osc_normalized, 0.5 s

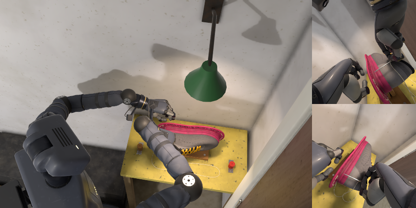R 490 88 204, 2 18 -98, 77 -63 -10, 0, tips 18 39 106, 20 51 107, 6 44 69, -10 41 61, -21 40 56. L 563 170 204, 38 -40 -83, -64 54 -55, 5, tips 18 -33 107, 18 -62 108, 6 -43 74, -10 -40 66, -22 -39 59. Base. Camera 119 -448 1487, 28 47 -83, 87 -50 1

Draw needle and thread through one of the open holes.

[0.000, 0.000, 0.000, 0.000, 0.000, 0.000, 0.99, 0.000, 0.000, 0.000, 0.000, 0.000, 0.000, 0.000, 0.000, 0.000, 0.000, 0.000, 0.000, 0.000, 0.000, 0.000, 0.000, 0.000, 0.000, 0.000, 0.000, 0.000, 0.90, 0.000, 0.000, 0.000, 0.000, 0.000, 0.000, 0.000, 0.000, 0.000, 0.000, 0.000, 0.000, 0.000, 0.000, 0.000, 0.000, 0.000, 0.000]
